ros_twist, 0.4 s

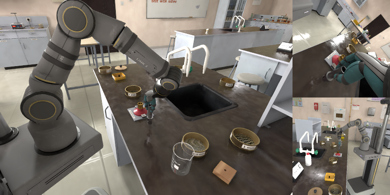R 392 -164 105, 0 0 -100, 39 92 0, 11, tips 13 27 104, 21 51 105, 5 52 105. Camera -61 -490 503, 68 52 -52, 62 -78 2

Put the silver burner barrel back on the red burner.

twist: {linear: {x: 0.019, y: 0.037, z: 0.102}, angular: {x: -0.01, y: -0.01, z: 0.52}}
gripper: {position: 0.000}
thumb: {thumb_x: 0.000, thumb_y: 0.000, thumb_z: 0.000}
index: {index_x: -0.001, index_y: 0.001, index_z: 0.002}
middle: {middle_x: 0.000, middle_y: 0.000, middle_z: 0.000}
